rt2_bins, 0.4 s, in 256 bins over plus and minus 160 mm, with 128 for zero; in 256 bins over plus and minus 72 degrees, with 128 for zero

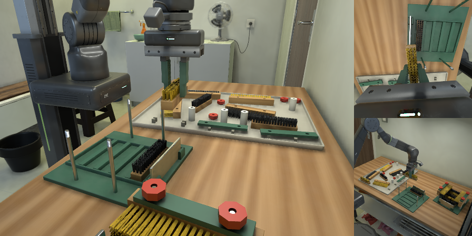R 529 -326 158, 0 0 -100, -100 -4 0, 23. Base. Camera 693 -799 301, -30 88 -38, 95 32 -1

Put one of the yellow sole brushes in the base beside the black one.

0 86 83 118 128 128 118 220 128 128 128
